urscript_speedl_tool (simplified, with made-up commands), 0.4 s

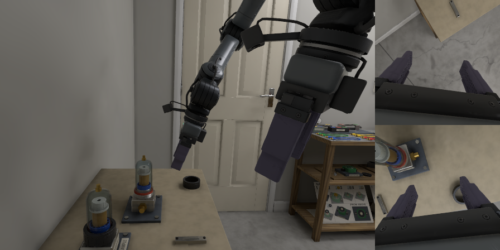R -21 229 639, -34 94 1, 2 0 100, 83. L 129 91 279, -20 97 15, 61 0 79, 94. Base. Camera 344, 1 19 98, 100 -4 0

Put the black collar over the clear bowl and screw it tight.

right: speedl(in_tool([-0.146, 0.124, 0.080, -0.13, -0.01, 0.37]), a=5)
right: rq_move(29)
left: speedl(in_tool([0.000, 0.000, 0.000, 0.00, 0.00, 0.00]), a=5)
left: rq_move(0)
set_base([0.000, 0.000, 0.000])
